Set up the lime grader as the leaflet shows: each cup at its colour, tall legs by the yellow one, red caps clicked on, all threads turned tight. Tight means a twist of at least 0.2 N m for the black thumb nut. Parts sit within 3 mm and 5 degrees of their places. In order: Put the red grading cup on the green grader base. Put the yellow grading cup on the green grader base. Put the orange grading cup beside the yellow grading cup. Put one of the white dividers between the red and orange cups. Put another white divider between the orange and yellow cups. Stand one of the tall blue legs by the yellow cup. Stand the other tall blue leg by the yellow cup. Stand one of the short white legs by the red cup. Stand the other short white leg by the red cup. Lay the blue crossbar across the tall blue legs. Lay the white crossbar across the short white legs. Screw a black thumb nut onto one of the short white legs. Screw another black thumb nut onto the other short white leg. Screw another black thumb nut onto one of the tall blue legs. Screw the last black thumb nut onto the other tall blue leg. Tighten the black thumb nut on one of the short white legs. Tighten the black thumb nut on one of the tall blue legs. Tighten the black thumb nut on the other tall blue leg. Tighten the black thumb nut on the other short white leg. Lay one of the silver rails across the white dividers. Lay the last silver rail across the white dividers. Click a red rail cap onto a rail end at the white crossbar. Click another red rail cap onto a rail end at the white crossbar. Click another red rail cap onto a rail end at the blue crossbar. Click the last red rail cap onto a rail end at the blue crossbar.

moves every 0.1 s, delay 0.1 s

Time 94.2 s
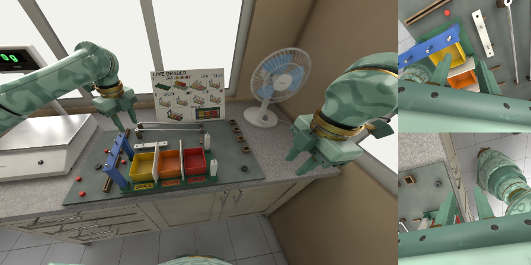C544 R566578298500600500512500401032e629523262 L436583344499600499543501590044e389543292

L510531529501463501500
R501499500500500499500 L507545519501476500500
L503555509501488499500
L500556503
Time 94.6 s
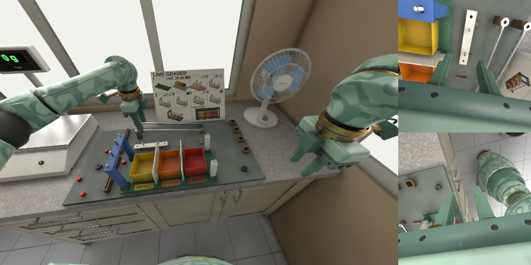C544 R568579297501600499512499401032e629523260 L440596356498600499490501600044e399547299

R499500499 L500547500501499500500
L500533499
L500518499
L500507499
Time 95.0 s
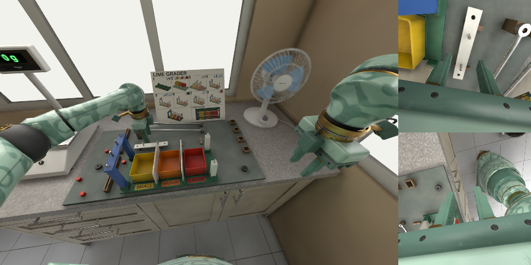C544 R568579297501600499512499401032e630523261 L440615357499600499486501599044e401557298

L500502499
hold
hold
L500506500
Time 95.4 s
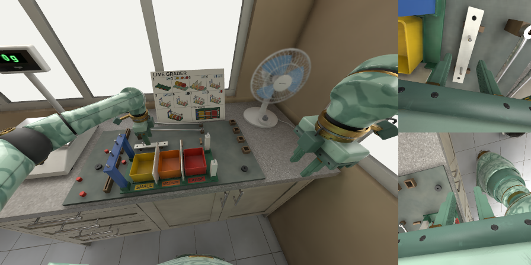C544 R568579297501600499512499401032e630523261 L440617357499600500486500599044e401558298

L500514500
L501521500
L501523500
L500519500
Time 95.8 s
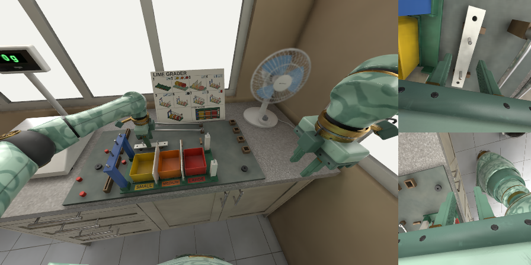C544 R568579297501600499512499401032e630523261 L440622358499600499486500599044e402561297

L500514499501500500500
L500507499
hold
hold
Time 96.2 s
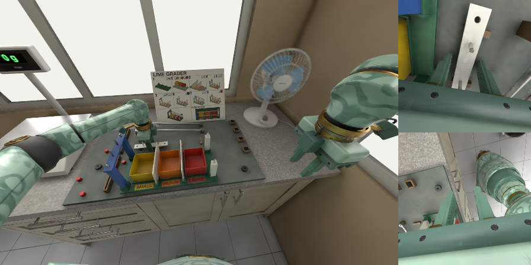C544 R568579297501600499512499401032e630523261 L440629357499600500487500599044e403564297

L500499500500500500460
L500499500500500500460
L500499499500500500465
hold
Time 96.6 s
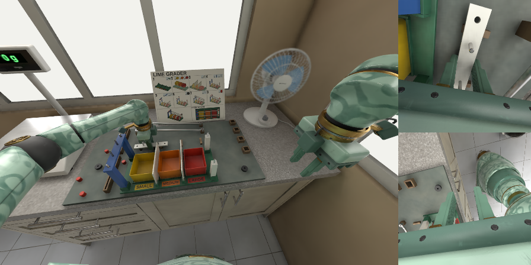C544 R568579297501600499512499401032e630523261 L440629357499600500487500599025e403564297

hold
L500500500
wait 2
L500494500
L500486500
L500472500
